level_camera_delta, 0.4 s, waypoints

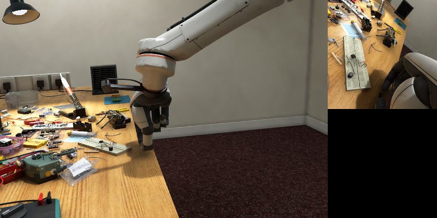R -68 319 876, 0 100 3, -21 -3 98, 7, tips 24 46 154, 25 87 157, 9 61 105, -14 57 93, -30 56 84. Camera 1064, -1 24 97, 100 5 0

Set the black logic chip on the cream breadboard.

R500509500500500500499t500501500i500499499m500500501r500500499l500500500
